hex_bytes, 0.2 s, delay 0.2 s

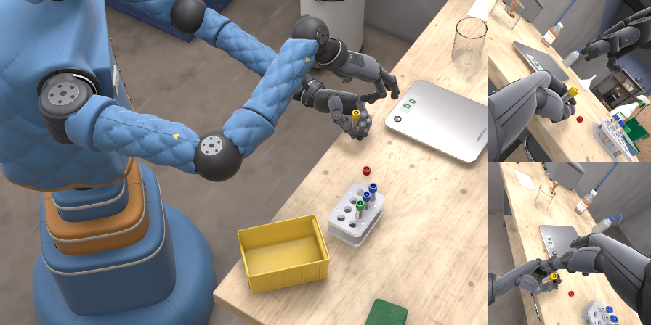R 151 1269 1177, -1 100 -1, 100 1 7, 72, tips 63 29 120, 30 114 120, 6 121 122, -13 51 100. L 146 1369 1157, 19 10 -98, -98 0 -19, 0, tips 16 -42 122, 24 -55 124, 6 -54 124, -13 -41 60. Camera 1409, -6 78 62, 100 7 0

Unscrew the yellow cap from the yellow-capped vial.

8008008008008008000007C57B57E9800800800800800800800800800800800800800800800FFF8077EE8017FF8147F68008097F4800800800
